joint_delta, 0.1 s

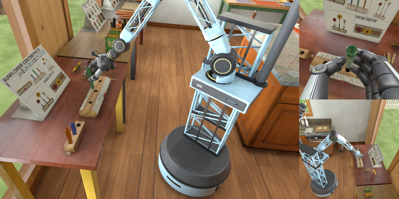R joints 72 34 23 116 10 -9 62, 552 -590 171, 51 -44 -74, -64 -76 0, 18, tips 0 -20 176, 30 16 178, 0 20 179, -30 14 178. Torso joints 503. Base. Camera 1142 337 881, -61 -48 -63, -66 75 7

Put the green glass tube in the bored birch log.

R511499510519495485501486t500502498i500500500m500495499r500500500 B500500500
